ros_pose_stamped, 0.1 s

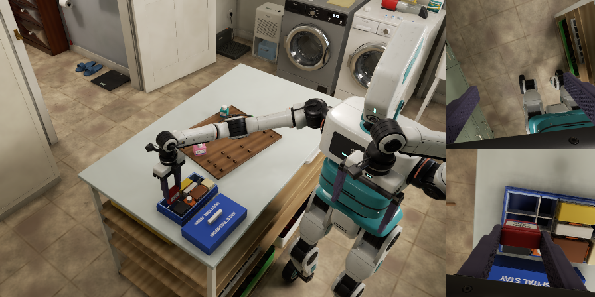R 561 -502 132, 0 0 -100, -98 -19 0, 56. L 412 156 483, 0 0 -100, 0 -100 0, 128. Base. Camera 1109 378 1259, -51 -55 -66, -74 67 1
right_pose: {position: {x: 0.5608, y: -0.5020, z: 0.1319}, orientation: {x: -0.770, y: 0.638, z: 0.000, w: 0.001}}
right_gripper: {position: 0.0560}
left_pose: {position: {x: 0.4120, y: 0.1559, z: 0.4829}, orientation: {x: 1.000, y: 0.001, z: 0.000, w: 0.000}}
left_gripper: {position: 0.1280}
base: {forward: 0.0000, left: 0.0000, turn_left: 0.000}

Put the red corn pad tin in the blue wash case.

right_pose: {position: {x: 0.5610, y: -0.5010, z: 0.1269}, orientation: {x: -0.770, y: 0.638, z: 0.000, w: 0.001}}
right_gripper: {position: 0.0460}
left_pose: {position: {x: 0.4119, y: 0.1559, z: 0.4830}, orientation: {x: 1.000, y: 0.001, z: 0.000, w: 0.000}}
base: {forward: -0.0002, left: 0.0000, turn_left: 0.000}
